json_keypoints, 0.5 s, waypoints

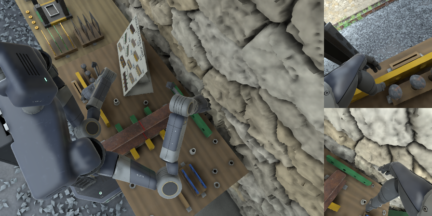R 552 -234 387, 0 0 -100, 100 0 0, 96, tips 15 -12 123, 21 106 124, 4 106 125, -13 107 122, -28 104 102. L 220 234 106, 0 24 -97, 100 0 0, 38, tips 15 -21 124, 23 -73 125, 6 -73 125, -10 -40 66, -22 -39 59. Base. Camera 168 -444 1286, 27 30 -91, 82 -56 7
{"right": {"points": [552.3, -233.9, 506.8, 494.0, -233.7, 387.0, 610.0, -233.6, 386.7], "thumb": [14.9, -12.0, 123.1], "index": [21.1, 105.6, 124.2], "middle": [3.9, 106.3, 125.3], "ring": [-12.6, 106.7, 121.6], "little": [-28.2, 104.3, 102.2]}, "left": {"points": [219.9, 204.7, 222.6, 248.5, 233.6, 106.1, 190.6, 233.8, 106.3], "thumb": [14.8, -20.5, 124.2], "index": [23.3, -73.2, 124.9], "middle": [6.2, -73.4, 125.1], "ring": [-9.8, -40.0, 66.1], "little": [-21.6, -39.2, 59.4]}, "base": [0.0, 0.0, 0.000]}

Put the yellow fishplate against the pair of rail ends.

{"right": {"points": [552.3, -234.0, 506.9, 493.9, -233.8, 387.1, 609.9, -233.8, 386.7]}, "left": {"points": [219.1, 205.9, 186.9, 242.6, 234.8, 70.4, 195.0, 235.0, 70.5], "thumb": [15.9, -30.8, 123.2], "index": [23.3, -70.2, 124.9], "middle": [6.2, -69.3, 124.1], "ring": [-9.8, -40.0, 64.1], "little": [-20.6, -39.2, 58.4]}, "base": [-0.1, 0.0, 0.000]}
